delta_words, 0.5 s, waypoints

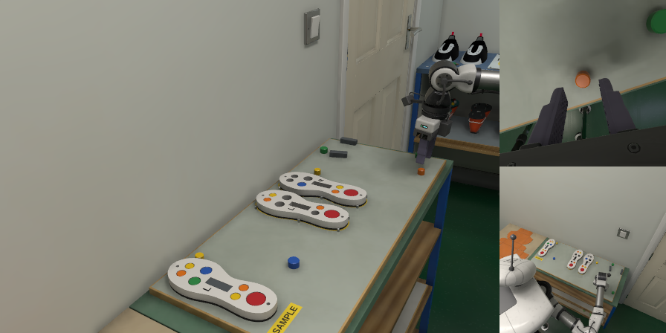R 440 549 1133, -8 99 7, 66 0 76, 35. Base. Camera 623, -2 44 90, 100 5 0

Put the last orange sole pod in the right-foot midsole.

R left 1 down 35 away 1 tipaway 0 B500500500
